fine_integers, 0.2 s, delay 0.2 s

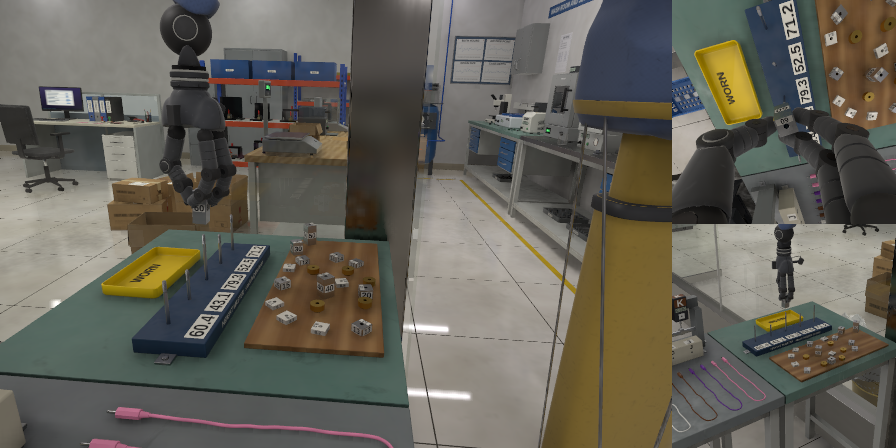R -102 -988 192, 1 -1 -100, 50 87 0, 8, tips 0 -19 176, 15 19 178, -15 3 176. Base. Camera 629 -837 373, -94 12 -31, 12 99 3
-10210,-98843,19208,8062,30286,-50,778,0,-1894,17556,1517,1930,17836,-1517,338,17600,0,0,0

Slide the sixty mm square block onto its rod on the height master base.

-10299,-98920,18499,8197,30243,517,60,0,-728,17082,1517,340,17239,-1517,73,17503,2,10,2
